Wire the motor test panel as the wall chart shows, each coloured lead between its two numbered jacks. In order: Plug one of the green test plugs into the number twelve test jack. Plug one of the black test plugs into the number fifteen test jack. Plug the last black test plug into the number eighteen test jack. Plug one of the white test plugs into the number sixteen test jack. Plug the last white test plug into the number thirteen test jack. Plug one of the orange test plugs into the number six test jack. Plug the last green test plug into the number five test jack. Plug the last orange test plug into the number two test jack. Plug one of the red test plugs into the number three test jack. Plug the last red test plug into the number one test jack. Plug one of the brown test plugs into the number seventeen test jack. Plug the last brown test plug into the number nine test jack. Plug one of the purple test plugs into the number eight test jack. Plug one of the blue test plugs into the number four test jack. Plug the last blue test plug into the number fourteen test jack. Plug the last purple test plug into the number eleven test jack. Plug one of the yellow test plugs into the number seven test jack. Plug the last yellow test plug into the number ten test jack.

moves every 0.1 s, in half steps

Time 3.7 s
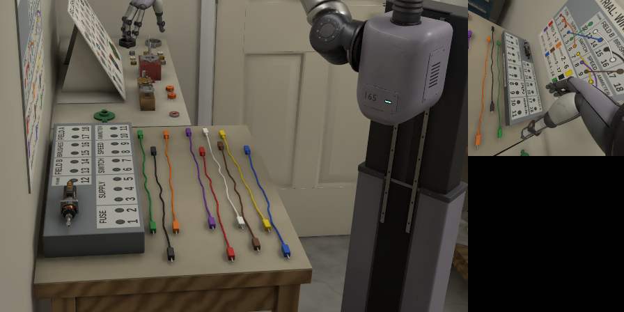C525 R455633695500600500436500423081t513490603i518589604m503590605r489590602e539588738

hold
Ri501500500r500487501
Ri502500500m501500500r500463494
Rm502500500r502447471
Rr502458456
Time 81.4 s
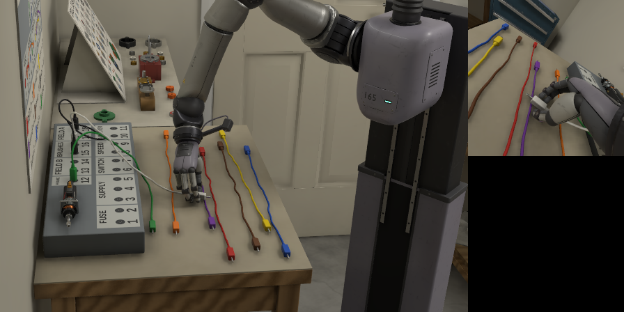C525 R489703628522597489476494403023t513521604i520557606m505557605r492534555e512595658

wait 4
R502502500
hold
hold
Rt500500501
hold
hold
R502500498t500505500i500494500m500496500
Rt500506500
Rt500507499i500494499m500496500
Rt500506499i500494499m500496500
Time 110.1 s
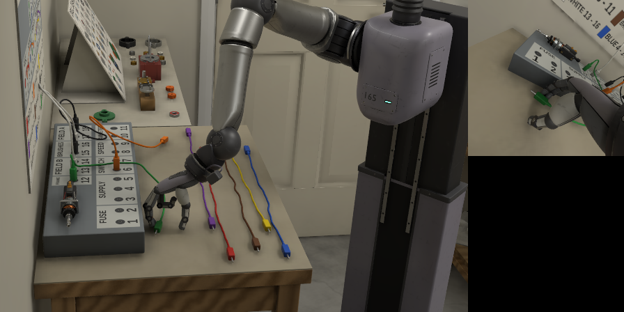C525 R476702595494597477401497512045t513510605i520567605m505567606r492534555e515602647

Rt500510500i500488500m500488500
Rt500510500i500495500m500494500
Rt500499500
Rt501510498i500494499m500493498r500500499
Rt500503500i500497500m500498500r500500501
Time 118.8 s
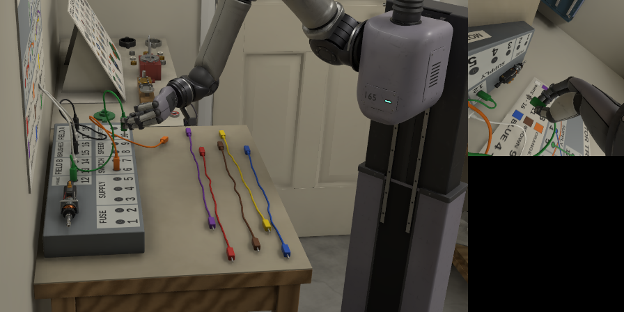C525 R451662624405527486513493401008t512529604i519550605m505550606r492536547e519582664

R480608502505496506500
R488590501
R496566500
R500540502
hold
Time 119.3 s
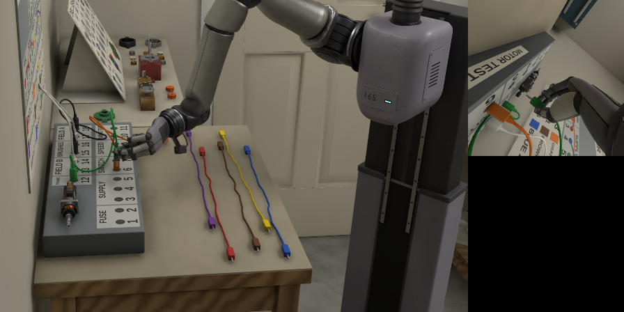C525 R448678625404525485515495401008t512529604i519550605m505550606r492536547e510596660

R502508500
hold
hold
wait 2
R504506500
R504516500502500500500
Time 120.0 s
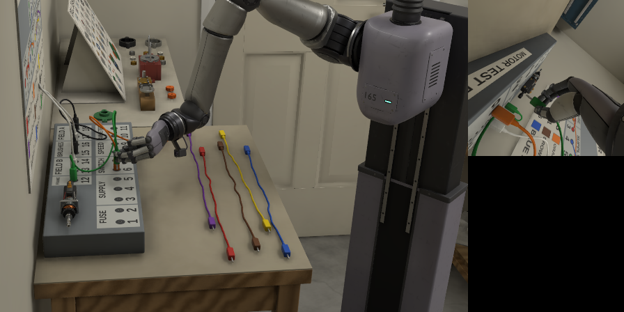C525 R448679625404525485515495401008t512529604i519550605m505550606r492536547e510597659

R502526500504500502500
R502530500506500501500
R502526500
R502522500
R502516500
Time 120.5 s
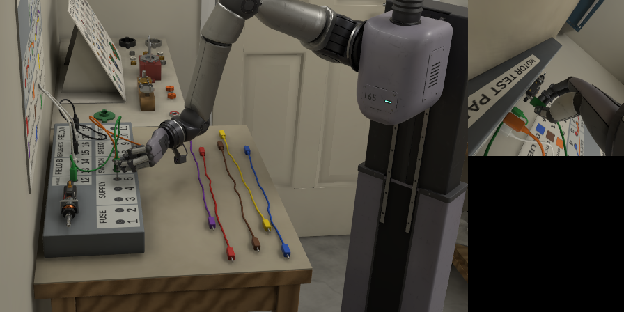C525 R448684625404525485515498401008t512529604i519550605m505550606r492536547e509601657

R502512500
R502508500
hold
hold
hold
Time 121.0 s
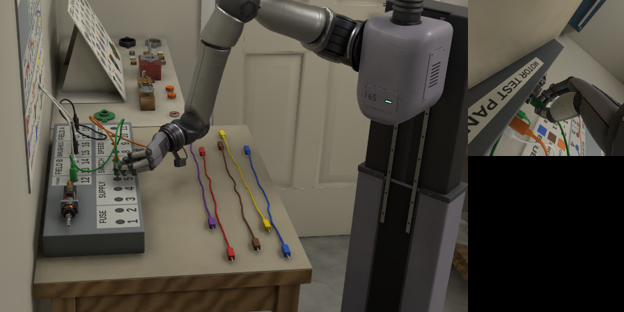C525 R448686625404525485515498401008t512529604i519550605m505550606r492536547e508602657

R502504502487500495500t502517493i499491496m499491495r500500501
R500510504479500490500t504529485i498485493m499485491
R500516504477500489500t507538476i497479489m499480487
R500522504483500488500t508539475i497480490m499480488
R500524504487500491500
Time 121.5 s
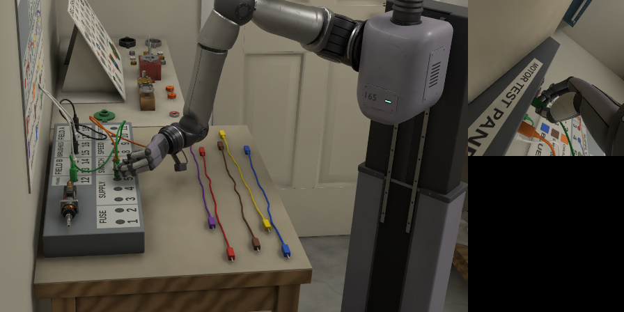C525 R448688625405528483514487402006t510530604i519548605m505549605r492536547e506605660

R500528504489500491500i497480490m499479488r500500499e484524518
R498530504
R498526504495500492500
R500514504502500496500m499477486
R500506504506500499500t510537476m499478487
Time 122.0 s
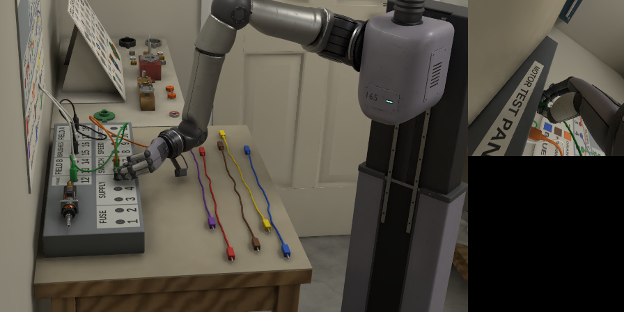C525 R448690625406529480514481403006t508531603i519549605m505551606r492536547e504608662

R500504504
hold
hold
hold
R500504504t507530485i498484493m499483491
R502502504t502511496i499494498m500494497
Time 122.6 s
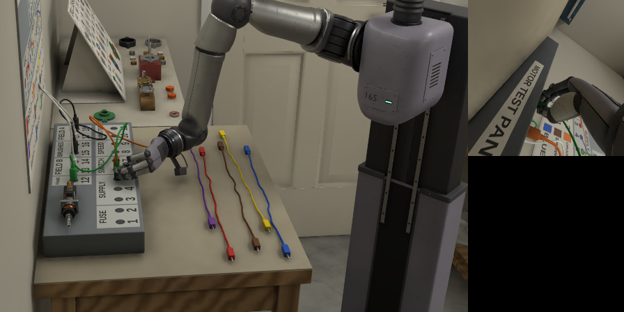C525 R448689625406529481515483403006t509531603i520549605m506551605r492536547e504607662

R504502504t500499500i499501500m499501500
R506500503t499498500i497502500m497502500
R515490504t500497500i499503500m499502500
R525480505502500500500t500496500i499503500m500503500
R537458508t502493500i500507499m500505499r500499504
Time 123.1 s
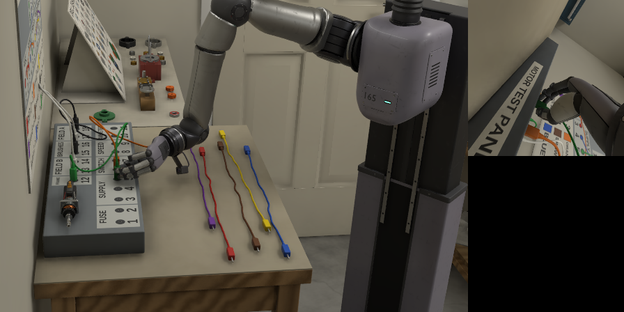C525 R449689626406530481514484402014t509528603i519553605m505555606r492536547e505605662

R544440511502498500500t503494501i500506500r500498505
R543422521507494493500t503496501i501503500m500502499r500498506
R538416534513488487500t502498501m500499500r500499505
R528422553522480477500r500500504
R520434572529472471500t501500500
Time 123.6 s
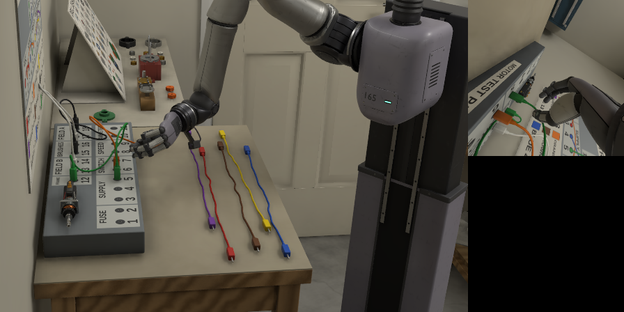C525 R457676630409536478519488402024t512521604i520558605m505557605r492534554e512590665

R514448587534466464500
R511458595540464459500
R509468600541462457500
R507476602543462457500
R507484602543462457500
